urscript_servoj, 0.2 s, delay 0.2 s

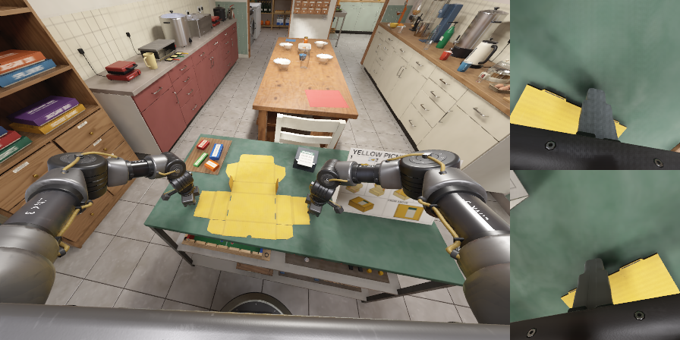R joints 74 26 -116 81 -56 -18 79, 536 -252 18, 13 -8 -99, -91 38 -15, 0. L joints 71 32 -107 74 -55 -16 58, 565 316 17, 13 7 -99, 95 29 15, 0. Torso joints 839. Base. Head 2 49. Camera 129 2 752, 66 2 -75, 3 -100 0
servoj([1.2934, 0.4453, -2.0194, 1.4214, -0.9690, -0.3186, 1.3817]) # right
rq_move(255) # right
servoj([1.2316, 0.5613, -1.8755, 1.2863, -0.9674, -0.2833, 1.0156]) # left
rq_move(255) # left
set_torso([0.839])
set_base([0.000, 0.000, 0.0000])
set_head([0.0339, 0.8471])

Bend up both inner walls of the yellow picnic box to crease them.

servoj([1.2825, 0.4265, -2.0098, 1.4107, -0.9630, -0.3271, 1.3872]) # right
servoj([1.2218, 0.5465, -1.8650, 1.2837, -0.9607, -0.2871, 1.0230]) # left
set_base([0.000, 0.000, 0.0002])
